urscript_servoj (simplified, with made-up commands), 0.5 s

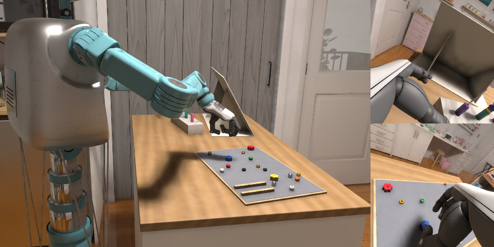R joints 39 62 -48 117 28 -96 111, 459 -392 90, 16 8 -98, 42 -91 0, 19, tips 16 23 107, 17 71 108, 6 44 74. L joints 52 15 2 35 78 -67 -6, 635 193 95, -8 -93 -37, -99 4 12, 96, tips 15 12 123, 21 -106 124, 4 -106 125. Torso joints 382. Base. Camera -360 -1256 463, 57 77 -27, 81 -59 2
right: servoj([0.6825, 1.0841, -0.8352, 2.0362, 0.4806, -1.6679, 1.9353])
right: rq_move(204)
right: set_thumb([0.016, 0.023, 0.107])
right: set_index([0.017, 0.071, 0.108])
right: set_middle([0.006, 0.044, 0.074])
left: servoj([0.9035, 0.2550, 0.0313, 0.6051, 1.3580, -1.1772, -0.1057])
left: rq_move(0)
left: set_thumb([0.015, 0.012, 0.123])
left: set_index([0.021, -0.106, 0.124])
left: set_middle([0.004, -0.106, 0.125])
set_torso([0.382])
set_base([0.000, 0.000, 0.0000])

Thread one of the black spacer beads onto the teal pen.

right: servoj([0.5368, 1.2599, -0.8145, 1.8923, 0.5377, -1.5089, 2.1237])
right: set_thumb([0.017, 0.023, 0.107])
left: servoj([0.9041, 0.2551, 0.0305, 0.6062, 1.3569, -1.1772, -0.1040])
set_base([0.000, 0.000, 0.0001])
